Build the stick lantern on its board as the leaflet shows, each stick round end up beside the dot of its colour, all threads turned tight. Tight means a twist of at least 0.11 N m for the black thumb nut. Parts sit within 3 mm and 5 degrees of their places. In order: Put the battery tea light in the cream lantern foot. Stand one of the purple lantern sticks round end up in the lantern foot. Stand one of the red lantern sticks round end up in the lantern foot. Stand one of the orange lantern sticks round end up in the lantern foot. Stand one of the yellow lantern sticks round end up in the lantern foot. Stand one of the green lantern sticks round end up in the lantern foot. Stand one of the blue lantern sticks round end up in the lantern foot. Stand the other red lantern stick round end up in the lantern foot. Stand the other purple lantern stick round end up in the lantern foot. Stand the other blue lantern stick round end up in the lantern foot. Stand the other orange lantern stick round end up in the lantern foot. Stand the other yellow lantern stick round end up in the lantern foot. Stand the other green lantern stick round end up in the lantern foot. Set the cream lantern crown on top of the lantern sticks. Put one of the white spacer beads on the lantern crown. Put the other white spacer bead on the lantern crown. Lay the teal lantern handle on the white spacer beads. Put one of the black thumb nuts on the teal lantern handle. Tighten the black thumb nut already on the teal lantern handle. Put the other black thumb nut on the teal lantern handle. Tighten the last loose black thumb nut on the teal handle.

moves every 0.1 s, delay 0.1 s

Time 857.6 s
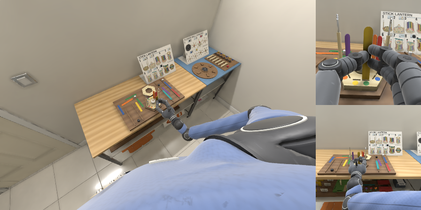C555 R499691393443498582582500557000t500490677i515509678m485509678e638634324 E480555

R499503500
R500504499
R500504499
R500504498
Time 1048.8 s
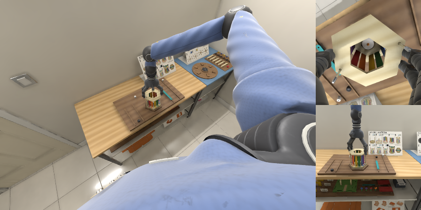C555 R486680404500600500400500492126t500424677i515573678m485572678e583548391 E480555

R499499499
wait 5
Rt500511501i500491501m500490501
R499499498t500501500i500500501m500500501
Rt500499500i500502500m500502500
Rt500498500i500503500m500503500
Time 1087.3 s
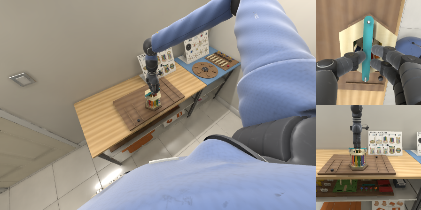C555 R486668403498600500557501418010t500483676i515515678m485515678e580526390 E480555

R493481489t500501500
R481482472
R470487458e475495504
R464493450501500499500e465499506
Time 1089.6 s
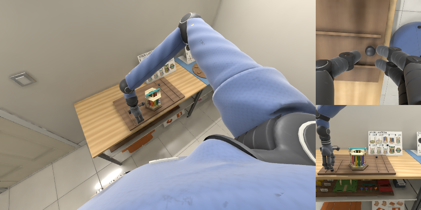C555 R455703359499600501557501418028t500474677i515525678m485525678e536555394 E480555

R499499499
hold
hold
R500500498
R500501498
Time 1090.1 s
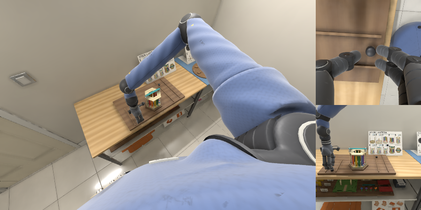C555 R455703359499600501557501418028t500474677i515525678m485525678e536555394 E480555

R500502498
R499504498
R499505498
R500504499
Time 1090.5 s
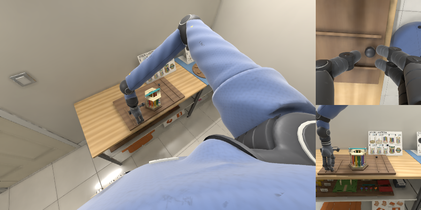C555 R455705359499600501557501418028t500474677i515525678m485525678e536556394 E480555

R500504499
R500504499
R499505499
R499505498
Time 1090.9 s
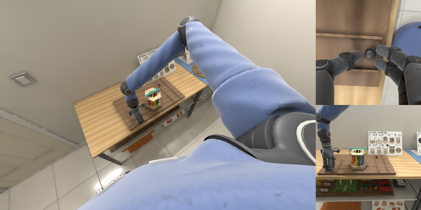C555 R455707359499600501557501418028t500474677i515525678m485525678e536558394 E480555

R500505498e499502500
R500504499
R499504499
R499499499
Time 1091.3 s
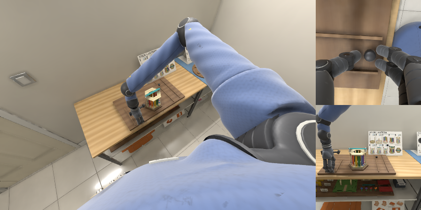C555 R455709359499600501557501418028t500474676i515525678m485525678e535559394 E480555

hold
hold
hold
hold
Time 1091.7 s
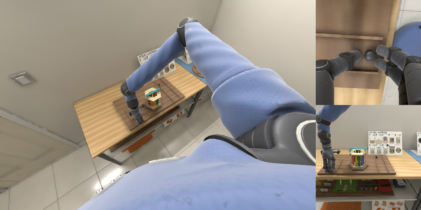C555 R455709359499600501557501418028t500474676i515525678m485525678e535559394 E480555

hold
Rt500505500i500495500m500495500
hold
Rt500505500i500495500m500495500
Rt500505500i500495500m500495500
Rt500505500i500495500m500495500
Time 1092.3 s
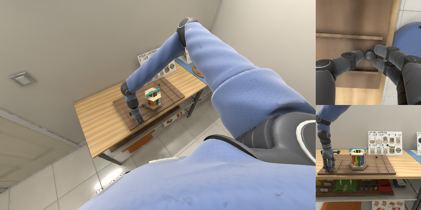C555 R455709359499600501557501418020t500478676i515520678m485521678e535559394 E480555

Rt500505500i500495500m500495500
Rt500499500i500499500m500499500
Rt500503499i500497499m500498499
Rt500506497i500495498m500496498
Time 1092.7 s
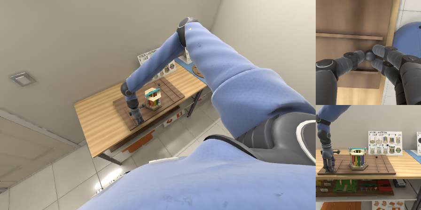C555 R455709359499600501557501418014t500481677i515518679m485518679e535559394 E480555

Rt500509497i500494498m500495498
R500497499i500494498
R500494499m500495499
R499489499m500495498
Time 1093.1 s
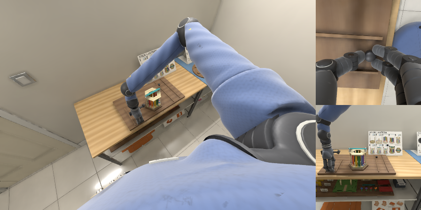C555 R455709359499600501557501418012t500483676i515517678m485517678e535558394 E480555

R499485499
R499486498
hold
R500498499
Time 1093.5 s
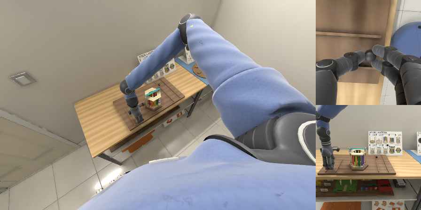C555 R455704359499600501557501418012t500483676i515517678m485517678e536555394 E480555

hold
hold
R499490499500498500500
R500480500500494500500
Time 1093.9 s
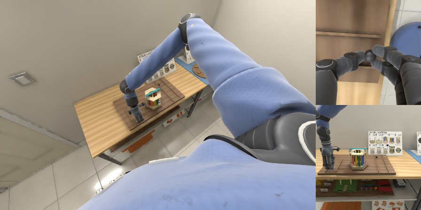C555 R455703359499600501557501418012t500483676i515517678m485517678e536555394 E480555

R502471503500482500500
R503466507500469500500e506465500
R505464512499462500500e509459499
R507466515499459500500e512461498
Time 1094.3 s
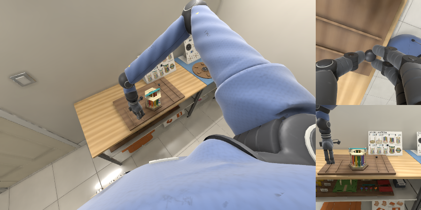C555 R456691361499600501582502442012t500483676i515517678m485517678e538544395 E480555

R509469518500459500500e514464497
R510471520500458500500e515466496
R511473522500458500500e518468496
R512474524500458500500e518469495
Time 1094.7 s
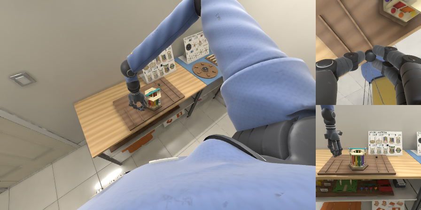C555 R461677370498600500600502502012t500483676i515517678m485517678e544527393 E480555

R512476525500458500500e516470494
R513478525500458500500e517473494
R513478526500459500500e515473493
R512479526500460501500e515477493
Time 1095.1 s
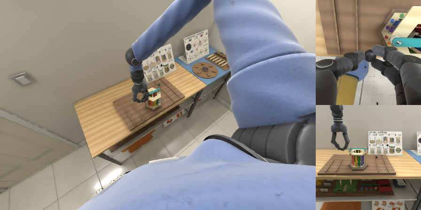C555 R466668381498600500579502561012t500483676i515517678m485517678e551513390 E480555

R512481525500466501500e524494497
R511485523500475500500e530511502
R508497515500486500500e523521505
R504506508e511520505
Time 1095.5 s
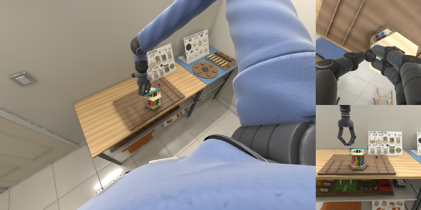C555 R472661393497600499544503590012t500483676i515517678m485517678e560509389 E480555

R501506501e503513503
R498501499
R498498498
hold
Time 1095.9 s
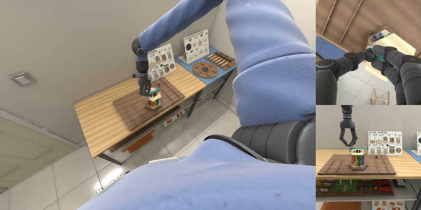C555 R472663394497600499543503590012t500483676i515517678m485517678e563514390 E480555

hold
R500499499500499500500
R500500499500499501500
R500501499499500502500i500493497m500496499
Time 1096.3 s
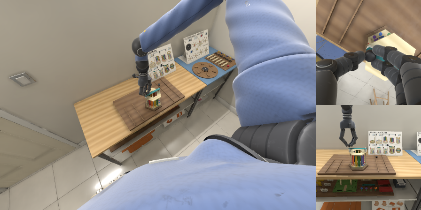C555 R472663394497600499542503591012t500483676i515517678m485517678e563514390 E480555

R501502499499500502500
R501503499
R499504499500500501500
R498504499
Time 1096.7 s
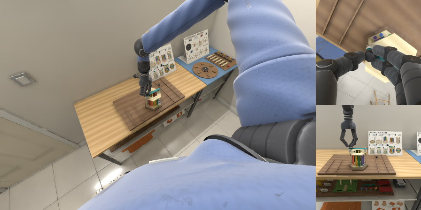C555 R473665394494600498542504591012t500483676i515517678m485517678e566515390 E480555

R499504499
R499504498
R499502498
R500498499
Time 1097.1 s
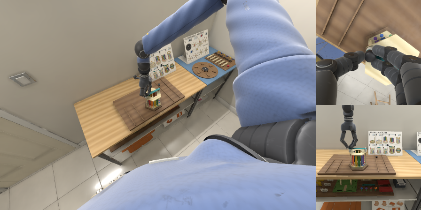C555 R472667394494600498542505591011t500483676i515516677m485517678e566517391 E480555

hold
R499499499
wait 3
R498499498501518497500e500513503
R498499498502537495500
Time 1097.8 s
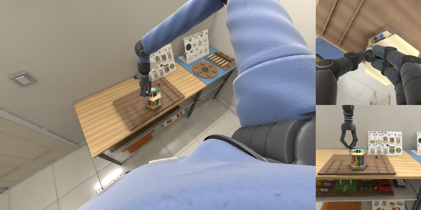C555 R472667394494600497542505591012t500482676i515516677m485517678e566517390 E480555

R498499499502545495500
R498499499501548498500
R498499499501549499500
R499498499500549500500e506515502
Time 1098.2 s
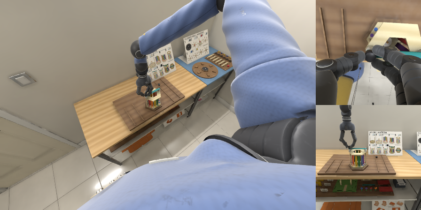C555 R472666394499600501588501548012t500483676i515516677m485517678e566524392 E480555

R499499499500549500500
R500499500500549500500e505513501
R500498500500549500500
R500499499500550500500
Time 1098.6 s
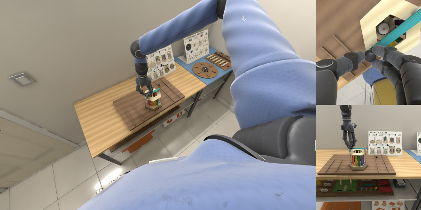C555 R472666395499600501597501476012t500483676i515517678m485517678e568529392 E480555

R500499499500550500500
R500499500500548500500t500507497i500494498m500495498e506513501
R500499499500547500500
R500499499500548500500
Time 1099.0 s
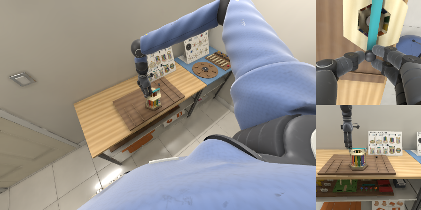C555 R472667395499600501554501416012t500483676i515517678m485517678e571536393 E480555

R501499499500547500500e506512500
R500498499500547500500
R500499498500547500500
R500499498500547500500e504512499
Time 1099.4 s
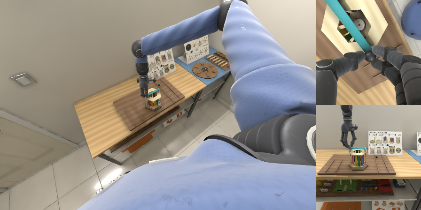C555 R473668395499600501485501401011t500483676i515517678m485517678e573541393 E480555

R501498498500547500500
R500498498500547500500
R500499498500547500500e504511500
R500499497500547500500
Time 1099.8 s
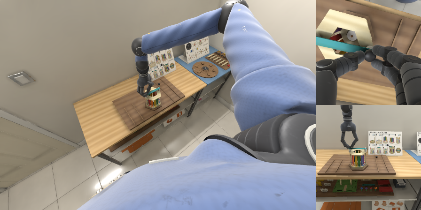C555 R473665395499600501423500436011t500482676i515516678m485517678e576544393 E480555

R499499497500547500500
R499499497500548500500
R500498497500548500500
R499498497500547501500e502506500
